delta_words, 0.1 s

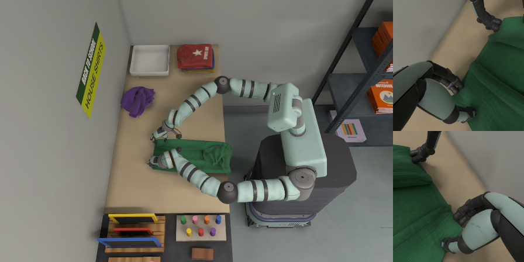R -209 1312 729, 0 100 0, -98 0 -20, 35, tips 13 15 105, 18 63 105, 3 63 105. L -213 1313 587, 0 100 0, 95 0 -32, 34, tips 13 -16 104, 18 -63 105, 4 -63 105. Base. Camera 2129, -1 86 52, 100 1 0

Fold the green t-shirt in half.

R down 2 open 1t500500500i500499500m500500500 L down 5 tipaway 0 open 1t500500500i500500500m500500500 B500500500
